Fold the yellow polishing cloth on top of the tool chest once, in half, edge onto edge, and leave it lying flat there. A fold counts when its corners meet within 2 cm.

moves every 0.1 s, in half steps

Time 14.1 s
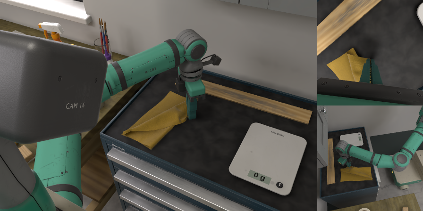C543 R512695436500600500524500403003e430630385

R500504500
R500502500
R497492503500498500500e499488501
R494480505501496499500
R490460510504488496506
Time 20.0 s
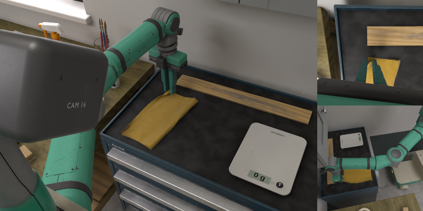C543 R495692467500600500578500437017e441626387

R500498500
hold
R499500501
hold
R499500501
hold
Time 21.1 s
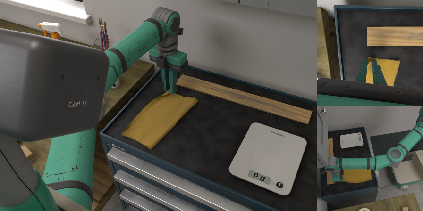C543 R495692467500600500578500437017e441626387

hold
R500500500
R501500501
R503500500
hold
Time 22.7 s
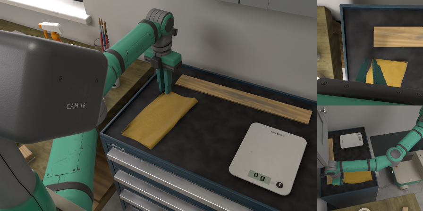C543 R490694471500600500578500437017e442627387

R488506511
hold
R500496500
R501488499
R500484497504500499500e482486498
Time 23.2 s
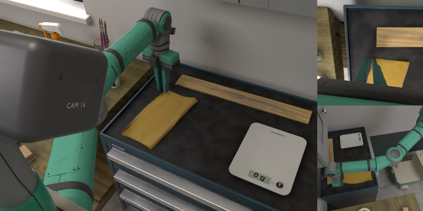C543 R489693472500600500578500437017e442627387

R502482496507500496500
R493474490512500492500
R487462477515500489513
R480450461515500489500
R477440445510500493540
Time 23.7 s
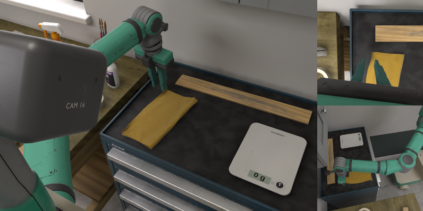C543 R486684466507599512578502437044e422625383

R471438434500500500538e427470475
R467440427490500504540e448462480
R465442424486500505539e458464481
R462446426486500508531e464468482
R464454432487500507500e469472485
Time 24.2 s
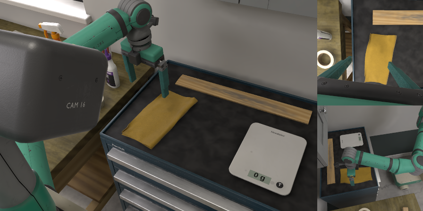C543 R477669447503600506578502437128e407617378

R470464444488500505500e476476486
R477474458490500504500e485478490
R487482474493500504500e493474493
R495490486e499480496
R499496496
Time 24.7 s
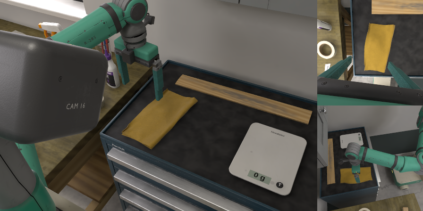C543 R473663438500600500578500437128e403611375

hold
hold
R499500501
hold
hold
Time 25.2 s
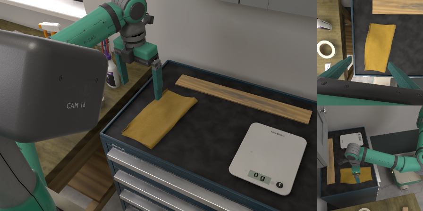C543 R473664439500600500578500437128e403611375

hold
hold
R503500497
R497500497
R501500499
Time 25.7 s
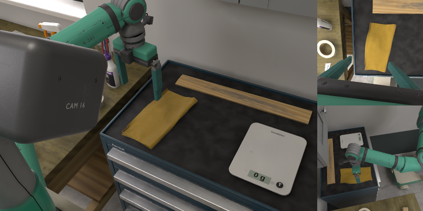C543 R472664438500600500578500438128e402611374

hold
hold
hold
hold
R503500500
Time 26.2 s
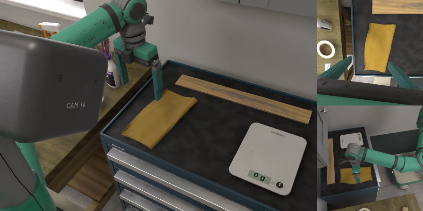C543 R473664439500600500578500437128e403611375

hold
R500500500
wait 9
R499498499
hold
hold
R497500503
hold
R500500500
done
